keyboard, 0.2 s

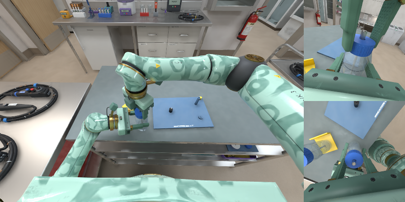R -49 390 243, 0 100 -1, 72 0 -70, 48. L -34 454 248, 94 22 24, 25 0 -97, 57. Camera 532, 0 79 61, 100 0 0

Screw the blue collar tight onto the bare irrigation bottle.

R> a1 e26 x10 L> q1 x10
